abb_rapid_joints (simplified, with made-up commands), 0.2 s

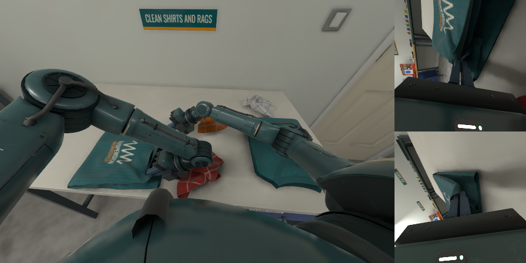R joints 55 28 -64 82 92 -45 49, 552 12 851, 22 79 -57, -16 -54 -82, 2. L joints 97 -12 -126 96 93 -107 88, 358 80 847, 22 79 -57, -16 -55 -82, 5. Torso joints 348. Base. Head -14 46. Camera 107 -20 1278, 68 -17 -72, -25 -97 0
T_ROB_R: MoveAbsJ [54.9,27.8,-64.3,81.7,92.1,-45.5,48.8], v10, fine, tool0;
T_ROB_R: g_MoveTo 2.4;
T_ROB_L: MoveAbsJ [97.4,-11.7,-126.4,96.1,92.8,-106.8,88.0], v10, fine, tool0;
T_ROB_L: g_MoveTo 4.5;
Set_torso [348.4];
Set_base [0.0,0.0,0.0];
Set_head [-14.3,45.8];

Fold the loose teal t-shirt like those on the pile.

T_ROB_R: MoveAbsJ [54.7,28.5,-64.1,82.2,92.3,-45.6,48.6], v20, fine, tool0;
T_ROB_R: g_MoveTo 26.3;
T_ROB_L: MoveAbsJ [97.2,-12.3,-126.2,95.5,93.0,-107.1,88.0], v20, fine, tool0;
T_ROB_L: g_MoveTo 27.5;
Set_base [0.0,0.1,0.0];
